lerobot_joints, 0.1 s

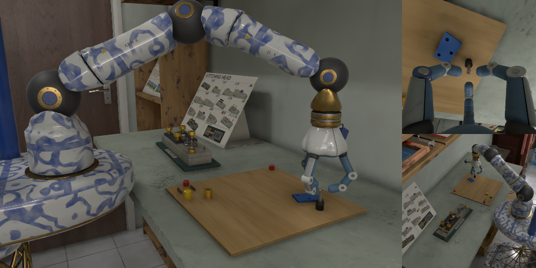R joints 13 58 -35 68 32 63 54, 564 -305 55, 1 -1 -100, -23 -97 0, 30, tips 0 -23 133, 20 11 132, -20 11 132. Torso joints 587. Base. Camera 39 -784 351, 42 87 -24, 90 -44 -1
{"j1.pos": 12.8, "j2.pos": 57.5, "j3.pos": -34.7, "j4.pos": 68.0, "j5.pos": 32.5, "j6.pos": 63.2, "j7.pos": 54.1, "grip.pos": 21, "thumb_x.pos": 0.0, "thumb_y.pos": -23.0, "thumb_z.pos": 132.8, "index_x.pos": 19.9, "index_y.pos": 11.4, "index_z.pos": 132.4, "middle_x.pos": -20.2, "middle_y.pos": 11.4, "middle_z.pos": 132.4, "t1.pos": 586.6, "forward.pos": 0.0, "left.pos": 0.0, "turn_left.pos": 0.0}

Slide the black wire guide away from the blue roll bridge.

{"j1.pos": 13.2, "j2.pos": 58.5, "j3.pos": -34.3, "j4.pos": 67.0, "j5.pos": 32.6, "j6.pos": 63.6, "j7.pos": 53.9, "grip.pos": 21, "thumb_x.pos": 0.0, "thumb_y.pos": -23.0, "thumb_z.pos": 132.8, "index_x.pos": 20.0, "index_y.pos": 11.4, "index_z.pos": 132.3, "middle_x.pos": -20.3, "middle_y.pos": 11.5, "middle_z.pos": 132.3, "t1.pos": 586.6, "forward.pos": 0.0, "left.pos": 0.0, "turn_left.pos": 0.0}
